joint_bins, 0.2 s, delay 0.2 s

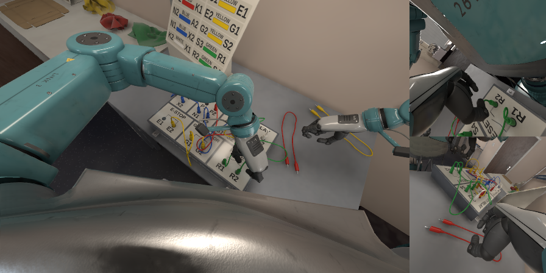R joints 29 78 -35 107 109 -61 -58, 383 -340 914, -5 2 -100, 31 95 0, 9, tips 17 29 106, 18 64 108, 6 43 74. L joints 87 8 -95 110 102 -57 -39, 238 -89 956, -1 -1 -100, 70 71 -2, 12, tips 18 -28 106, 18 -65 108, 7 -44 75. Torso joints 320. Base. Camera 125 9 1354, 44 6 -90, 14 -99 0

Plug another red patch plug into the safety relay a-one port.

120 125 124 130 127 125 100 25 128 128 128 128 128 128 128 128 128 128 128 128 128 128 128 128 32 128 128 128 128 128 128 128 128 128 128 128 128 128
